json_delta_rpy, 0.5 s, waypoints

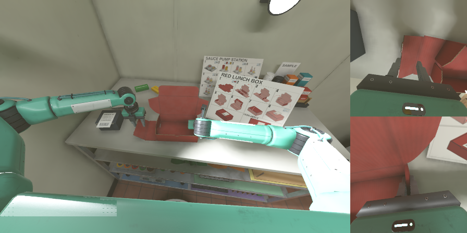R 593 -98 49, 71 -1 -70, 1 -100 3, 9. L 554 242 55, 0 -7 -100, 1 -100 7, 45. Base. Head 3 47. Camera 130 8 599, 68 3 -74, 5 -100 0

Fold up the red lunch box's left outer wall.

{"right": {"position": {"x": -1.4, "y": 0.7, "z": -15.2}, "rotation": {"roll": -1.0, "pitch": 0.9, "yaw": -0.6}, "grip": 0.06}, "left": {"position": {"x": -0.4, "y": 52.2, "z": 10.5}, "rotation": {"roll": 3.8, "pitch": 0.4, "yaw": -0.4}, "grip": 0.38}, "base": {"forward": 0.0, "left": -0.5, "turn_left": -0.1}}
